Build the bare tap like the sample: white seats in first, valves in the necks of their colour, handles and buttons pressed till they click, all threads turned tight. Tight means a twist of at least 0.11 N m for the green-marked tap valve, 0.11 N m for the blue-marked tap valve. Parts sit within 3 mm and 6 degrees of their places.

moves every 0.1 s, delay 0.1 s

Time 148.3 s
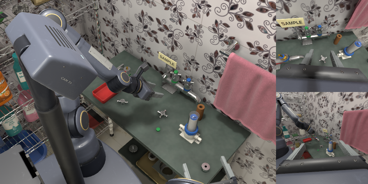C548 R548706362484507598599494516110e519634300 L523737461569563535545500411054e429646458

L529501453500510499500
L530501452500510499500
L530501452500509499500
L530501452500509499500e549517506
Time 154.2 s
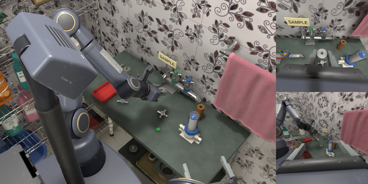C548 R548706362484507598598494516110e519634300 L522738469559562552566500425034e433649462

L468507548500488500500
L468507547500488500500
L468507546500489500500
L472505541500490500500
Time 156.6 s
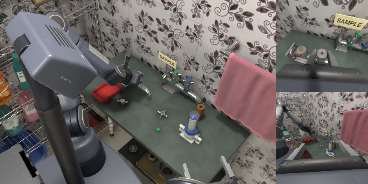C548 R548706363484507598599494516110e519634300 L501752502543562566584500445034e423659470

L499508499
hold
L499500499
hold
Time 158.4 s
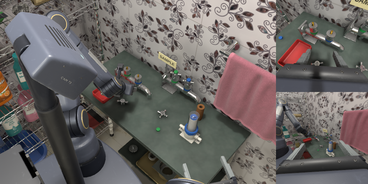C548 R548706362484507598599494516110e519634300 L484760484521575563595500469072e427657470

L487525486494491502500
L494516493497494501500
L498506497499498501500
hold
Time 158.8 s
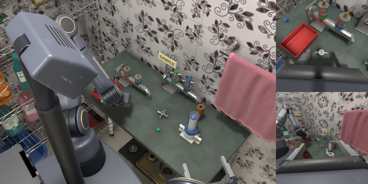C548 R548706363484507598599494516110e519634300 L481767480513578560598500478072e430663475

L499499500
L499500501
L500509503
L501518506
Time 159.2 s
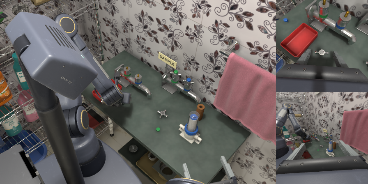C548 R548706362484507598599494516110e519634300 L481768480513579561597501478072e430663475

L501520507e500525515
L501517506
L500509503
L500502500
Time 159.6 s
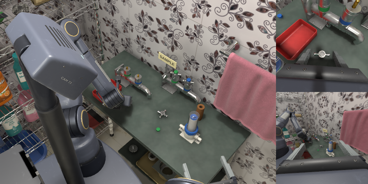C548 R548706363484507598599495516110e519634300 L481776483513579560598501478072e431673481

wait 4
L499499500
hold
L499499500
hold
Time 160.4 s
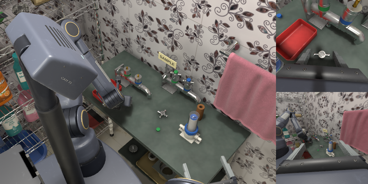C548 R548706363484507598599494516110e519634300 L481776483513579560597501478072e431674481

hold
L499499499500500500475
hold
hold
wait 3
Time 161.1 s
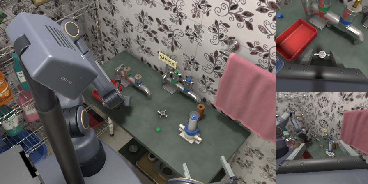C548 R548706363484507598599494516110e519634300 L481776483513579560597501478054e431673481

L500492500
L500479500
L500465504500501499500
L501457510
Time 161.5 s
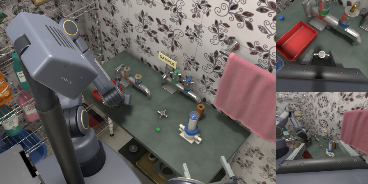C548 R548706363484507598599494516110e519634300 L481770484513579560597501478053e428663475

L503454518500502500500
L505458526
L506465533500502500500
L506469540
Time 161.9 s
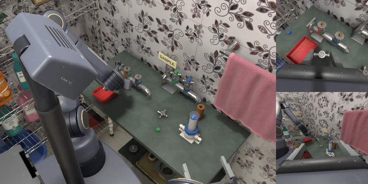C548 R548706362484507598599494516110e519634300 L483754491515579560597501476053e424648460

L506475542500502499500
L506478543
L505487537501501500500e497506509
L503501525
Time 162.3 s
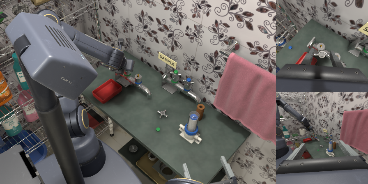C548 R548706362484507598599494516110e519634300 L486742509517579559596500473053e422644453

L501507514500501500500
L500504505
hold
hold
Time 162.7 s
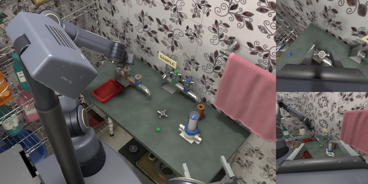C548 R548706363484507598599494516110e519634300 L487744517517579559596500472053e422647458

hold
hold
L500504499
L500508498
L499509499
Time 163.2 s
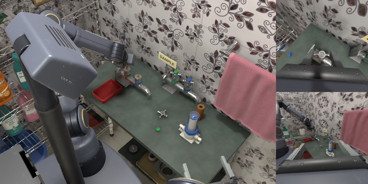C548 R548706362484507598599494516110e519634300 L487744517517579559596500472053e422648459

L499508499
L499508499
L500508499
L500505499
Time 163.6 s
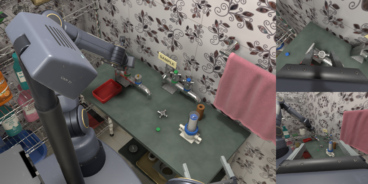C548 R548706363484507598599494516110e519634300 L487748516517579559596500472053e422650462

hold
hold
L499501499500500500511
hold
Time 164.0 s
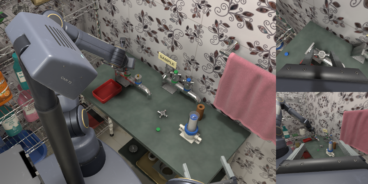C548 R548706363484507598599494516110e519634300 L487750516517579559596500472053e423651463

hold
hold
hold
hold
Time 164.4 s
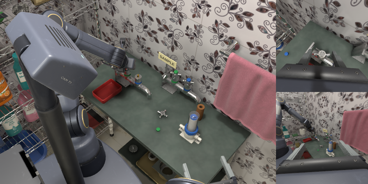C548 R548706363484507598599494516110e519634300 L487750516517579559596500472064e423651463

L500496500
L500491500
L500488500
L499487500
L499490499
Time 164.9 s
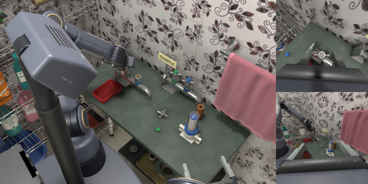C548 R548706363484507598599494516110e519634300 L488747517517579559596500472064e422649461

hold
hold
L500499500
hold
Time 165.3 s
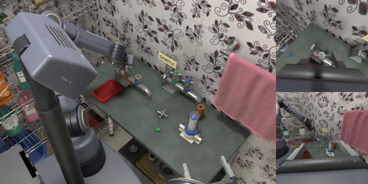C548 R548706363484507598599494516110e519634300 L487745517517579559596500472064e422648459

hold
L499500499500500500460
L499500499500500500460
L499500499500500500460
L499499499
L499499499500500500460
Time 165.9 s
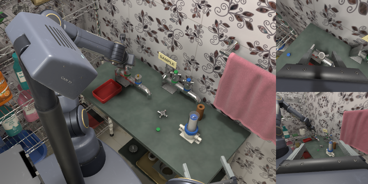C548 R548706363484507598599494516110e519634300 L488745517517579559596500472061e422648459

L499499499500500500466
hold
hold
hold
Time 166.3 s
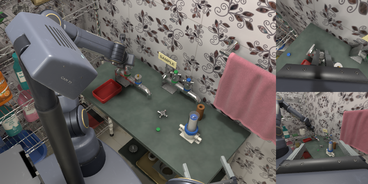C548 R548706363484507598599494516110e519634300 L487745517517579559596500472012e422648459

hold
L500501500
L500505499
L499505499
hold
